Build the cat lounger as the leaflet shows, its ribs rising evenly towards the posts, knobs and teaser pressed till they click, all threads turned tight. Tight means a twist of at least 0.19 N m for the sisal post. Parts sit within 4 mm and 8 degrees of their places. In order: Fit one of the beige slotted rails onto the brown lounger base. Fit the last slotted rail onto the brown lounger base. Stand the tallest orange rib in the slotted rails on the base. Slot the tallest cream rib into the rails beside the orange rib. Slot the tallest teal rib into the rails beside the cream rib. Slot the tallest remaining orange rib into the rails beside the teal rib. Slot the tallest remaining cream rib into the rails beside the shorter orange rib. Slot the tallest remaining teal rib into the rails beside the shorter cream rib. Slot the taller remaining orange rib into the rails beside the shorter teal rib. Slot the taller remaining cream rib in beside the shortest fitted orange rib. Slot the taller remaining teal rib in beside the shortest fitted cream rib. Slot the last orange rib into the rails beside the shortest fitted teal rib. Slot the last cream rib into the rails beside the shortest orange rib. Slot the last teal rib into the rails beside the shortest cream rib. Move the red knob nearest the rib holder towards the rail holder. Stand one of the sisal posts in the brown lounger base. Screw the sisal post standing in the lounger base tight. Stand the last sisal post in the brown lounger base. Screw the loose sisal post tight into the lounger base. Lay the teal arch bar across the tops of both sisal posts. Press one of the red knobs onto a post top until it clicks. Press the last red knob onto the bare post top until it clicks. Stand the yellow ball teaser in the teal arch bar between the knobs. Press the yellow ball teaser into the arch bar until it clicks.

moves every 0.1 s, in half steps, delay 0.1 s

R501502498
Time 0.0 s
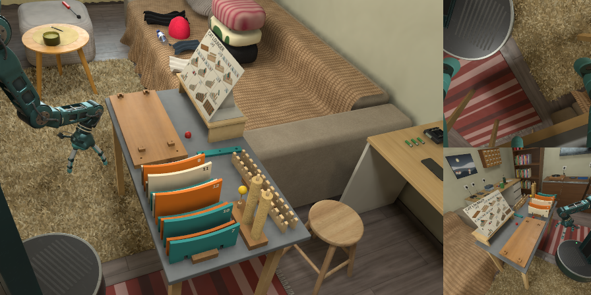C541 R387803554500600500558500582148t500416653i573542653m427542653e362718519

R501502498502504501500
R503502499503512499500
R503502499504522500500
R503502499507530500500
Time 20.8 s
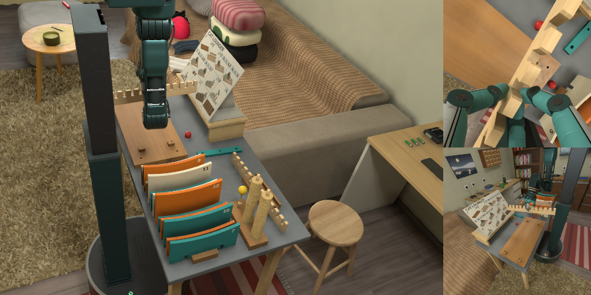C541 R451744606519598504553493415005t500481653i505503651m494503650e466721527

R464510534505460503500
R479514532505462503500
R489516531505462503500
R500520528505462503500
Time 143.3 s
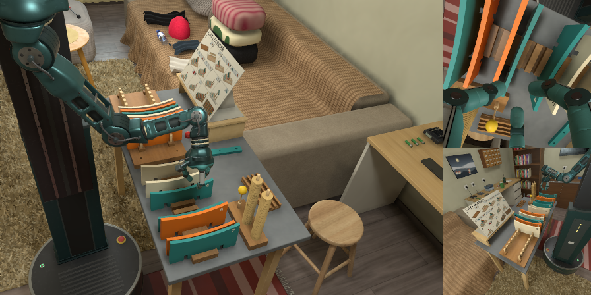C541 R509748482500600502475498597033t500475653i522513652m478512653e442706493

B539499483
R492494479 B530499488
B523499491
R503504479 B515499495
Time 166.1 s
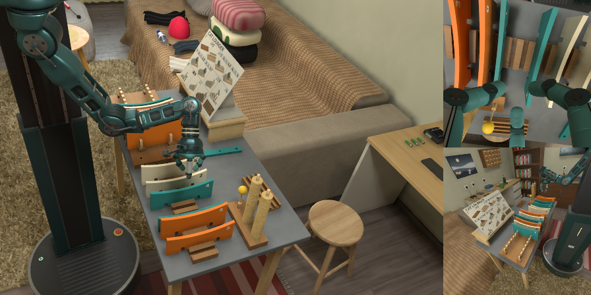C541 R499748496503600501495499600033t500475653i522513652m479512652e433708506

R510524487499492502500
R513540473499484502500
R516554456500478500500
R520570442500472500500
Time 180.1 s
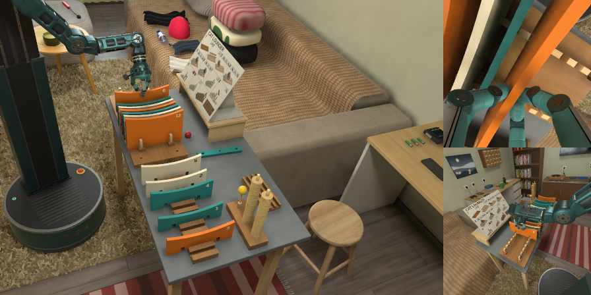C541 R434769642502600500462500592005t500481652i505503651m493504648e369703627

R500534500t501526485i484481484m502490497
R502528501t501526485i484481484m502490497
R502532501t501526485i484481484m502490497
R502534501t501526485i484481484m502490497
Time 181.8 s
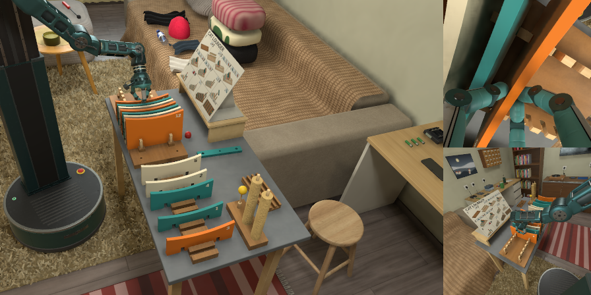C541 R434781642502600500462500592010t500478652i508504652m491505648e372700629

Rt500497500i502501500
R502502497i502501500
R503498495t500497501
R504492493t500497501
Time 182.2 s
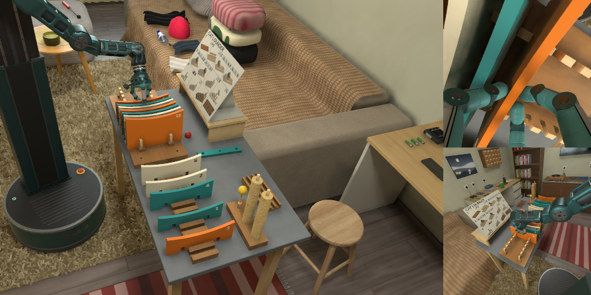C541 R434780642502600500462500592014t500478651i510506651m489507648e372700629

R503478495t500496501i499500500
R502462497t500492501i506504501m495503502
R501452498502498501500t500495501i512507501m492504503
R500444496502496501500t500498500i511506501m492505503
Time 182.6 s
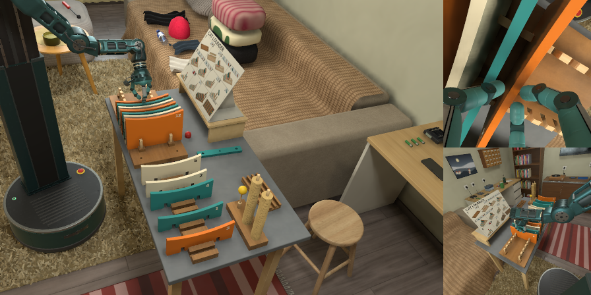C541 R435774641502600500462500592023t500472653i513508652m486508649e371702627

R502428492499492502500t500502500m494503502
R502418485499486502500t500504499
R504418481499484502500t500503500m498501501
R504430481499484502500t500502500
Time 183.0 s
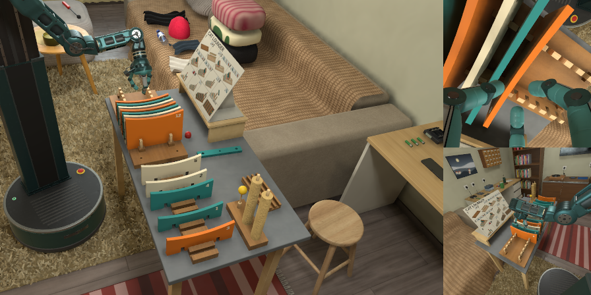C541 R435759639501600501455500589034t500473652i522513652m479512652e368705625

R504448486499486502500
R501468491
R500488496499496502500
hold
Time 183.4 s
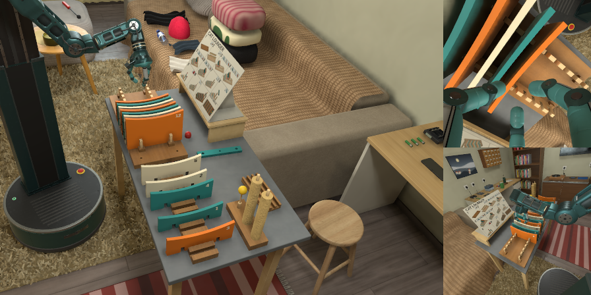C541 R435749636500600500449500586034t500475652i522513652m479512652e368705624

R502502501
hold
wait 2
B504500499
B513500495
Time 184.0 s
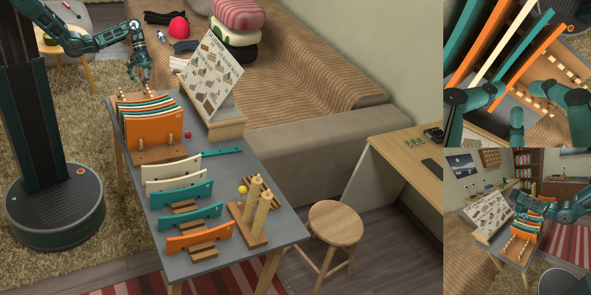C541 R435748636500600500448500585034t500475652i522513652m479512652e368705624

B525500490
B537499485
B547499481
B556499478
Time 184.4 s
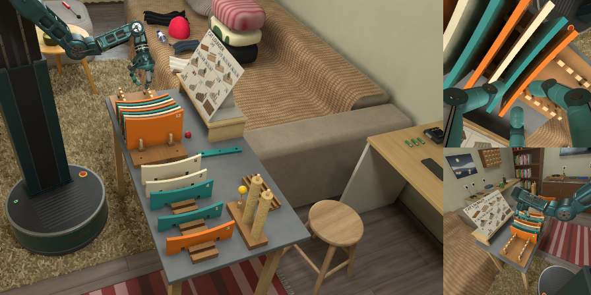C541 R441748627500600499450501587034t500475652i522513652m479512652e374705615

B563499476
B567498474
R499502497 B569498473
B568498474
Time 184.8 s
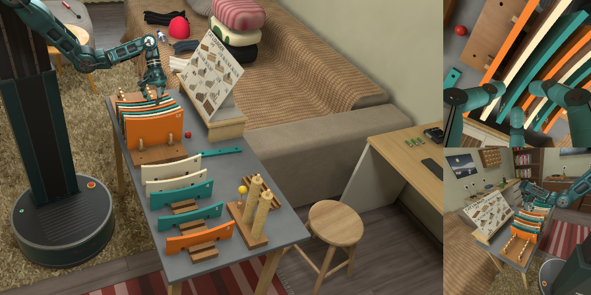C541 R457749598500600500456500590034t500475652i522513652m479512652e389705591

B566498476
B562498477
B555499480
B546499484
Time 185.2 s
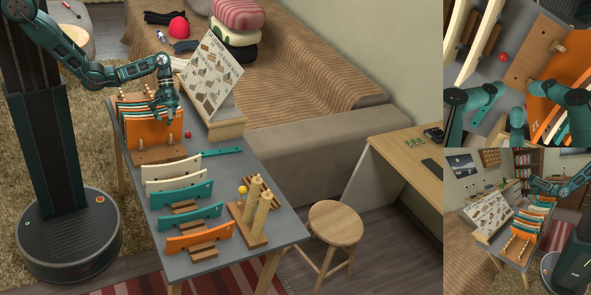C541 R473749564500600500463499593034t500475652i522513652m479512652e403705564

R489494523 B535499487
B523500491
B511500497
R491496516
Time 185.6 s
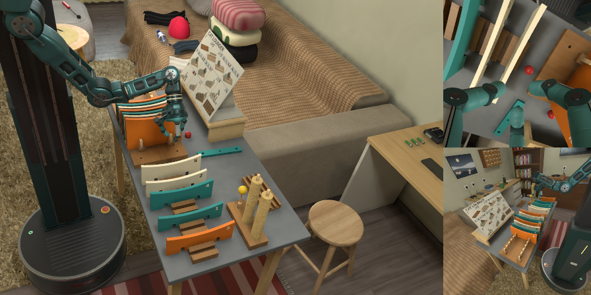C541 R481749545499600501467499594034t500475652i522513652m479512652e409706550

hold
hold
hold
hold
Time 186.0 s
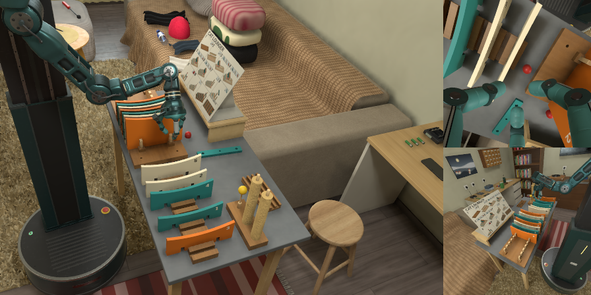C541 R479748547500600500467500594034t500475652i522513652m479512652e410706549

hold
hold
hold
hold
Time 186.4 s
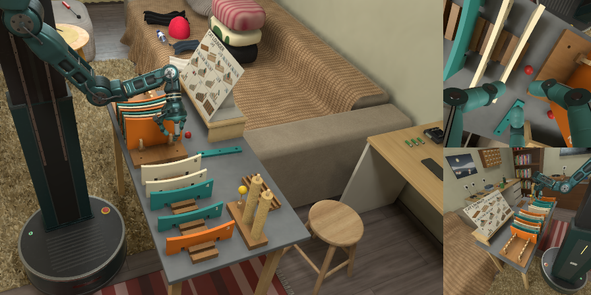C541 R480749546500600500467500594034t500475652i522513652m479512652e410705549

hold
R499520497
R496540500500498500500
R493568500500496500500
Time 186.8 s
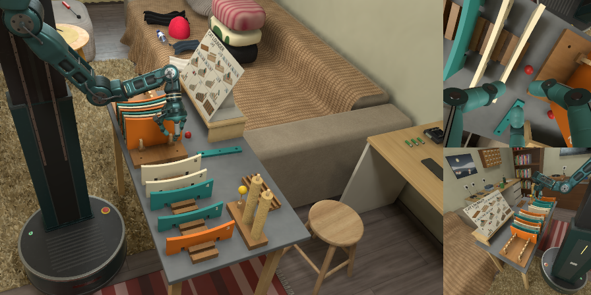C541 R480750545500600500467500594034t500475652i522513652m479512652e410706549

R496590500500494500500
R495606497500494500500
R498604496
R498582499499496497500
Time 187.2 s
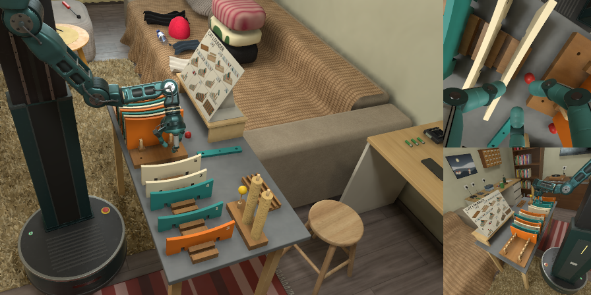C541 R479767545499600500463499593034t500475652i522513652m479512652e408707548

R499554502
R496526502
hold
hold
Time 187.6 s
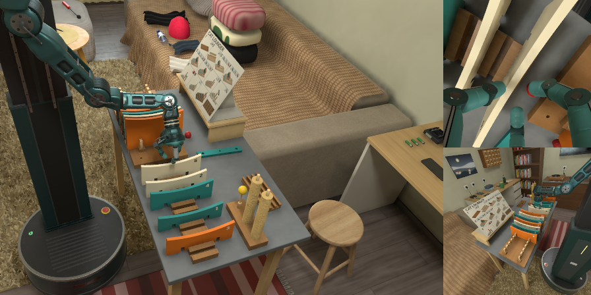C541 R479779545500600500461500592034t500475652i522513652m479512652e408707548

hold
R499502502
R499502502
R499508502
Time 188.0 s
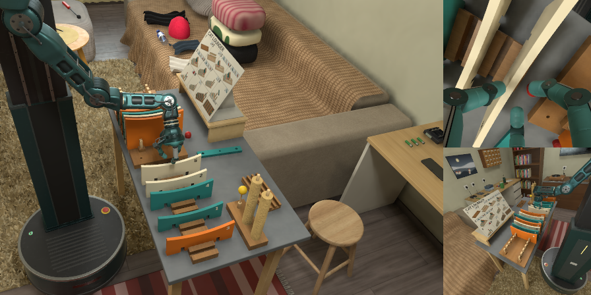C541 R479779544500600500462500592034t500475652i522513652m479512652e408707548

R499518502
R498528503
R498532503
R498532503500502500500
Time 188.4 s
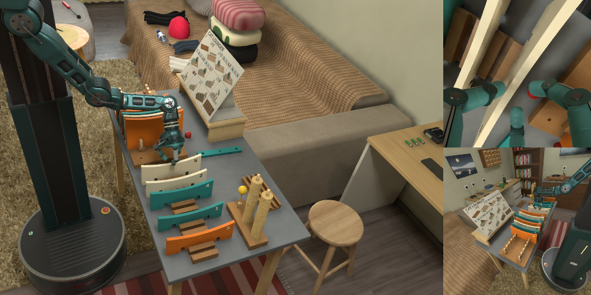C541 R479783544500600500462500592034t500475652i522513652m479512652e409706548

R499526502
R497518501
R497508501
hold
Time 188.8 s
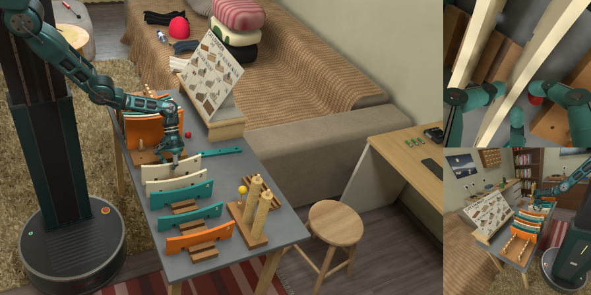C541 R479788545500600500462500593034t500475652i522513652m479512652e412704549

hold
Rt500505500i496498500m504497500
hold
Rt500505500i496497500m505497500
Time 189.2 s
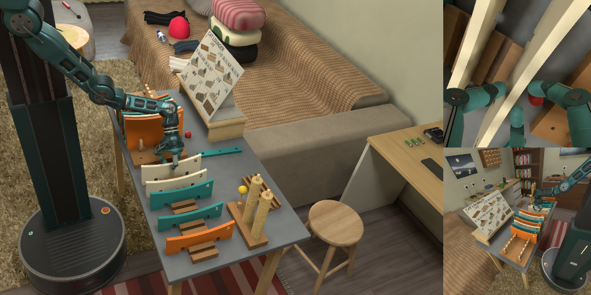C541 R479788544500600500462500593029t500477653i521512653m480511653e412704549

Rt500505500i496497500m505497500
Rt500505500i496497500m505497500
Rt500505500i495497500m505497500
Rt500500499i495497500m505497500
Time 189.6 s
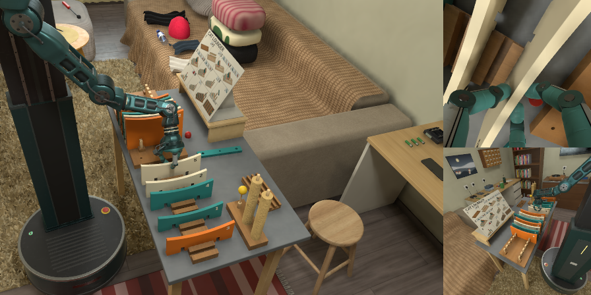C541 R479788544500600500462500593018t500482653i516509653m485509653e412704549

Ri499500500m506496499
Rt500500499m507496498
Rm507496499
Rt500501500
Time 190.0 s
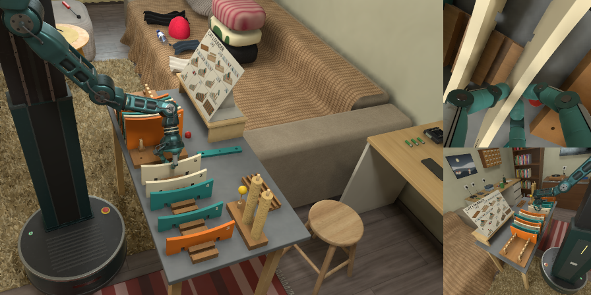C541 R479788544500600500462500593015t500480653i514508653m490506653e412704549

Rm506496499
Rt500509496i489494495m511494493
Rt500518491i480488487m520488484
Rt500524487i475485481m526485477
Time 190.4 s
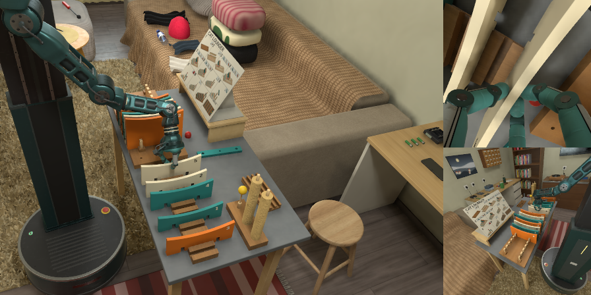C541 R479788544500600500462500593009t500480653i509505651m493504653e412704549

Ri482490487m524486480
Ri482490487m523487482
hold
Rm522487482
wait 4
R495496504
hold
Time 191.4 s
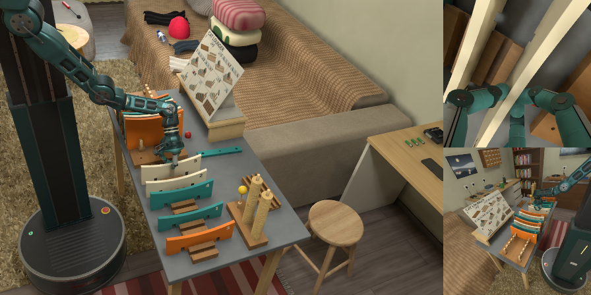C541 R479789544500600500462500593005t500481653i506503648m495503651e412704549

R495498504
hold
hold
R496486502
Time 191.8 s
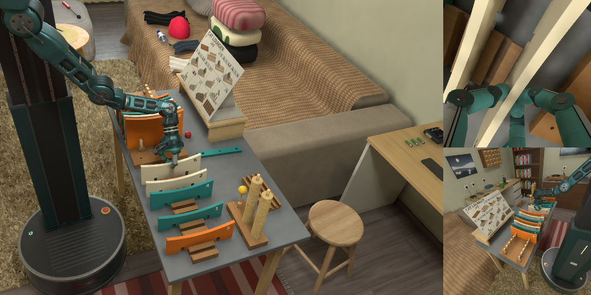C541 R479788545500600500462500593005t500481653i506503648m495503651e412704549

R496470502m521487483
R498458503
R496450502
R498440503
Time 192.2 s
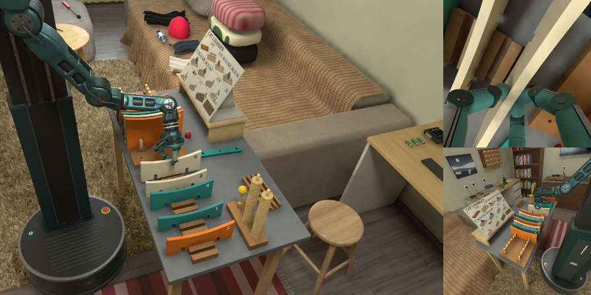C541 R479782545500600500462500593005t500481653i506503648m495503651e409706549

R497432501
R499418502499498502500
R499406502m521487483
R498398503499500502500m521486483
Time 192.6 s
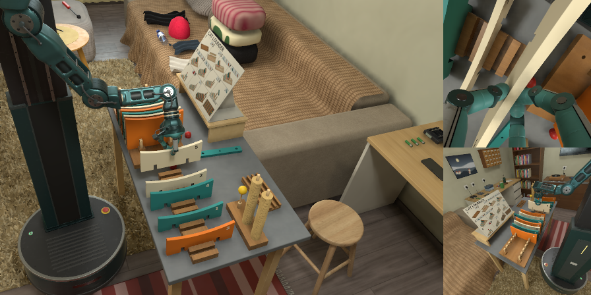C541 R479766545500600500462500592005t500481653i506503648m495503651e407708548

R498398503m521486484
R499396502499500502500t500524487m521486484
R499398502m520486484
R499404502m520486483
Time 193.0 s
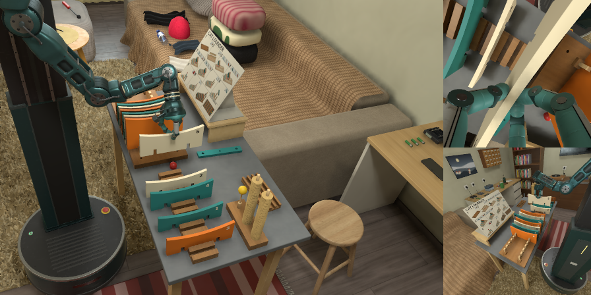C541 R479745545500600500462500593005t500481653i506503648m495503652e409706549

R501412503499500502500m520486484
R500432504m520486484
R498454503m520486484
R498478503m520486484
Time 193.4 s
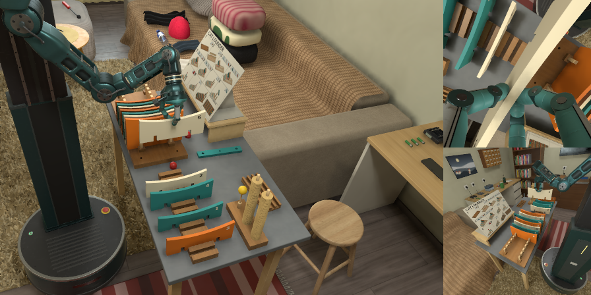C541 R479729545499600499462500593005t500481653i506503648m495503652e414702550

Rm520486484
Rm520486484
Rm520486484
Rm520486484
Rm520486484
R499502502m520486484
Rm520486484
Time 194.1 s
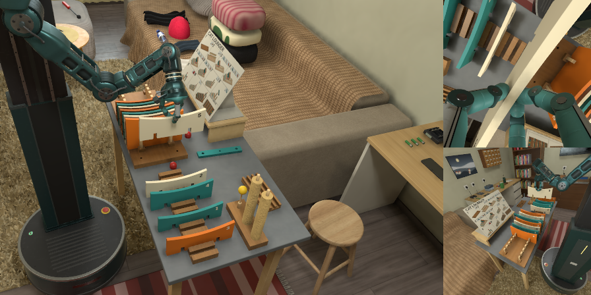C541 R479727545499600499462500593005t500481653i506503648m495503652e415701551

Rm519486484
Rm519486484
Rm519486484
Rm519486485
Rm519486485 B497500501
Rm519486485 B489500502
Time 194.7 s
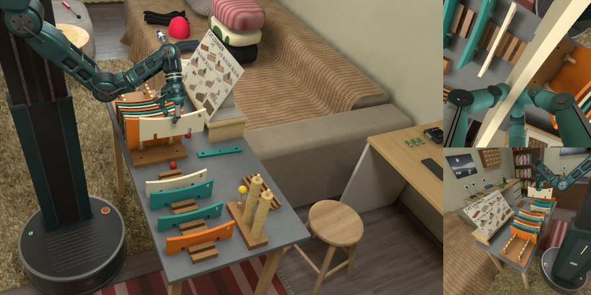C541 R479727545499600499462500593005t500481653i506503648m495503652e415701550

Rm519486485 B478500505
R495500509m519486485 B466500507
Rt500524486m519486485 B455500510
Rm519486485 B446499512
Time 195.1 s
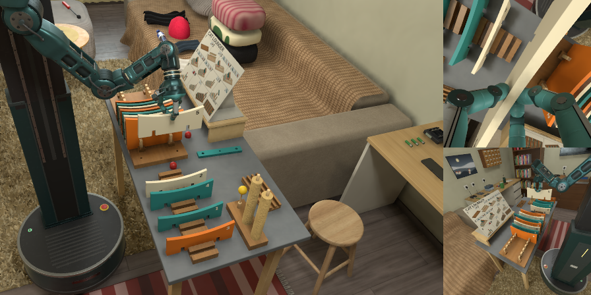C541 R476728552498600500461499592005t500481653i506503648m495503652e412701558

Rm519486485 B439499514
Rm519486485 B434499514
Rm519486485 B429499514
Rm518486485 B430499514
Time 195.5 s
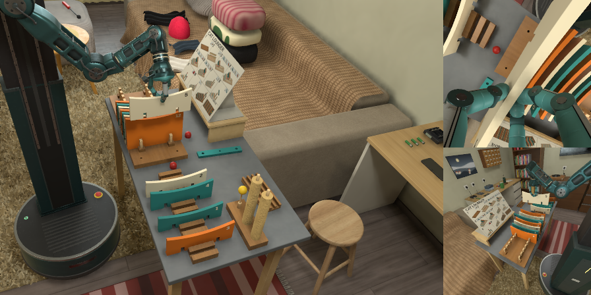C541 R462726580499600499457500591005t500481652i506503648m495503652e400701581

Rm518486485 B433499513
Rm518486485 B438499513
Rm518486485 B444499511
Rm518486485 B452500509
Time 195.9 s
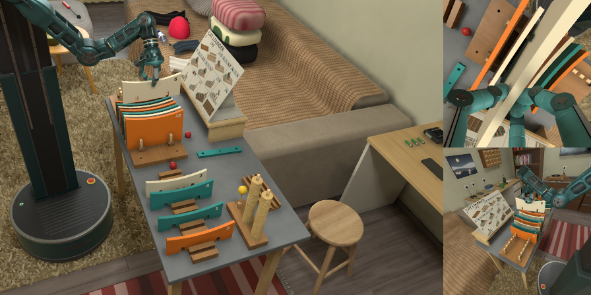C541 R450728608498600499454500589005t500481652i506503648m495503652e386701606

Rm518486485 B461500507
Rm518486485 B472500506
Rt501525486m518486485 B484500505
Rm518486485
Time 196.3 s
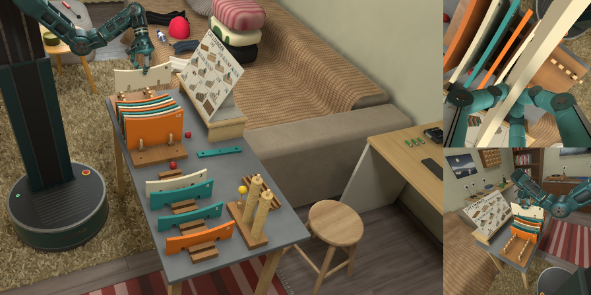C541 R439727626499600499452501588005t500481652i506503648m495503652e376701621

Rm518486486
Rm518486486
Rm518486486
Rm518486486
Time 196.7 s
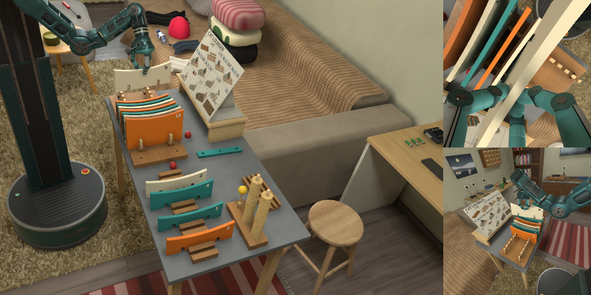C541 R439727626499600499452500588005t500481652i506503648m495503652e376701623

Rt501525486m518486486
Rt501525486m517486486
Rt501525486i482489486m517486486
Rt501525486m517486486
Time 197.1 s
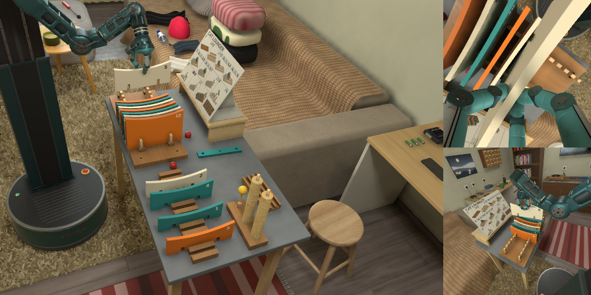C541 R439727627499600499452500588005t500481652i506503648m495503652e376701623

Rt501525486m517486486
R498502503t501525486m517486486
R496510511t501525486i482489486m517486486
R494520522500502500500t501525486i482489486m517486486
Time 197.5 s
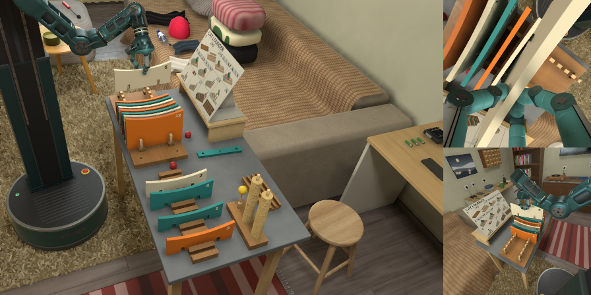C541 R439727626499600499452500588005t500481652i506503648m495503652e376701623

R490538541500504500500t501525486i482489486m517486487
R485552556500506500500t501525486i482489486m517486487
R480564569500508500500t501525486i482489486m517486487
R477570575500508500500t501525486i482489485m517486486
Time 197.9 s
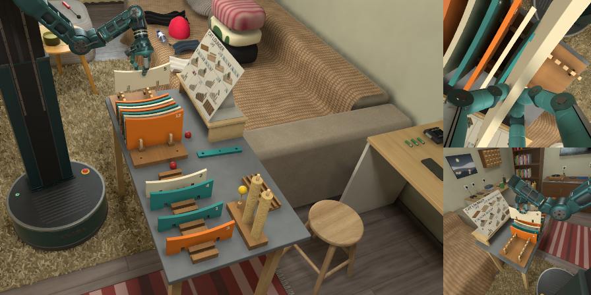C541 R437734634499600499454500589005t500481652i506503648m494503652e373702626

R477580567500508500500t501525486i482488485m517486486
R477586556500510500500t501525486i482488485m516486487
R483590537t501525486i482488485m516486487
R491588520501504498500t501525486i482488485m516486487
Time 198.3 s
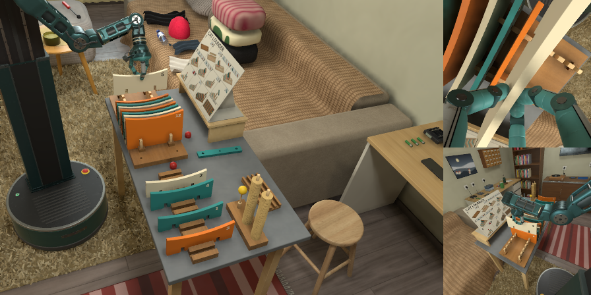C541 R432750648498600499460501592005t500481652i506503648m494503652e370703631

R498572508t501525486i482488485m516486487
R499550502t501525486i482488485m516486487
R500526500t501525486i481488485m516486487
R500510500t501525486i481488485m516486487
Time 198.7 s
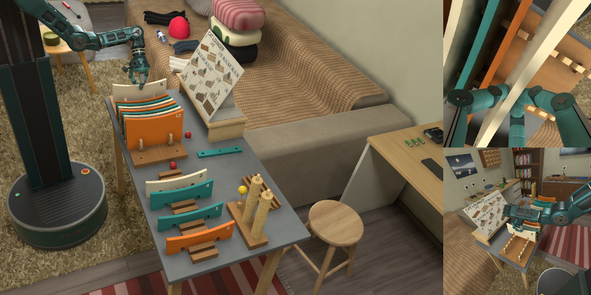C541 R431765650499600499461500592005t500481652i506503648m494503652e369703632

Rt501525486i481488485m516486487
Rt501525486i481488484m516486487
Rt501525486i481488484m516486487
Rt501525486i481488485m516486488
Rt501525486i481488485m515486488
R501502498t501525486i481488484m515486488
Rt501525486i481487484m515486488
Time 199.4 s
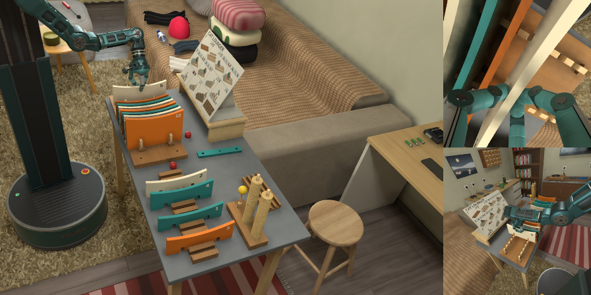C541 R431766650499600499461500592005t500481652i506503648m494503652e369703632

R501500498t501525486i481487484m515486488
Rt501525486i481487484m515486488
Rt501525486i481487484m515486488
R500504500498500499500t501525486i481487484m515486488
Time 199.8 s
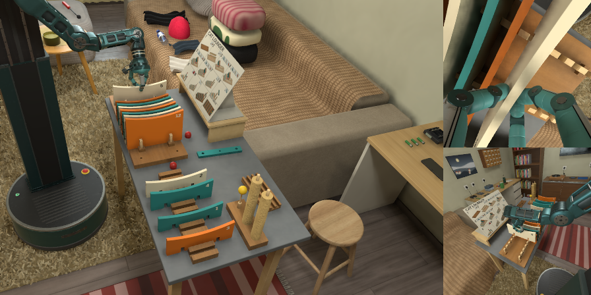C541 R431766650499600499461500592005t500481652i506503648m494503652e369703632

R502510501498500496500t501525486i481487484m515486488
R502514501t501525486i481487484m515486488
R500518500t501525486i481487484m515486488
R500524500t501525486i481487483m515486488
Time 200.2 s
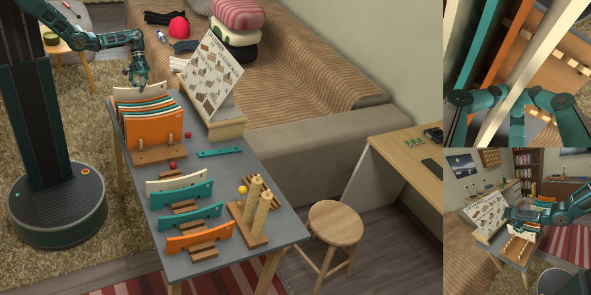C541 R431768650501600498461502592005t500481652i506503648m494503652e369703632

R500534500t501525486i481487483m515486488
R500536500t501525486i481487483m515486488
R500532500t501525486i481487483m514486488
R502530501t501525486i481487483m514486488
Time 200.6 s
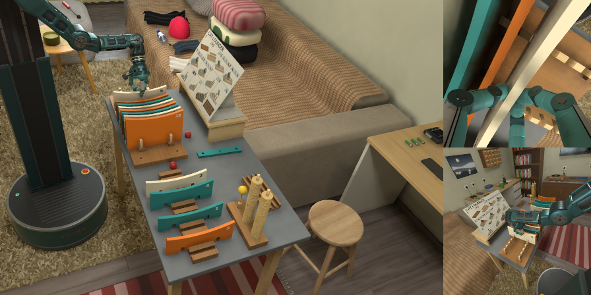C541 R431775650501600498461502592005t500481652i506503648m494503652e370702633

R500534500t501525486i481487483m514486488
R500534500t501525486i481487483m514486489
R500528500t501525486i481486483m514486489
R500520500t501525486i481486483m514486489
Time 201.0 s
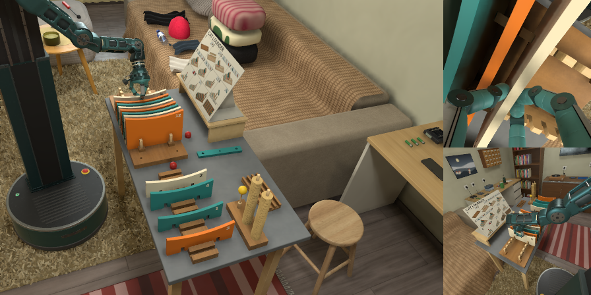C541 R431781650501600498461502592005t500481652i506503648m494503652e372700634

Rt501525486i481486483m514486489
Rt501525486i481486483m514486489
Rt501525486i481486483m514486489
Rt501525486i481486483m514486489
R500504500t500514493i489492491m508492494
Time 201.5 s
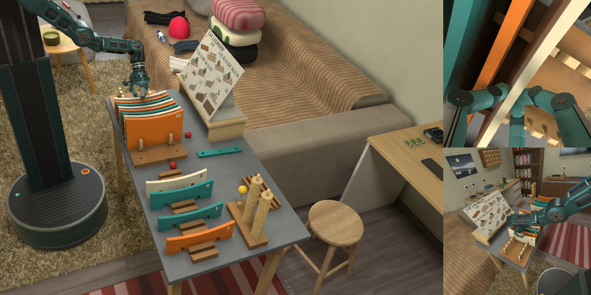C541 R431783650501600498461502592005t500481652i506503648m494503652e373699635

Rt500501499i499499499m501499499
Rt500499500i501500500m499500500
Rt500499500i501501500m499501500
Rt500499500i502501500m498501500
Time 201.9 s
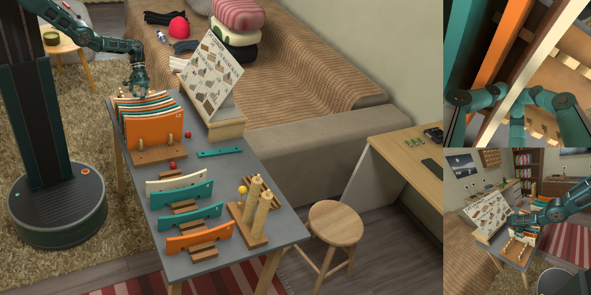C541 R431783650501600498461502592009t500478653i507504649m493504653e373698635

Rt500498500i502501500
Rt500497499i503502500m497502499
Rt500496499
Rt500496500
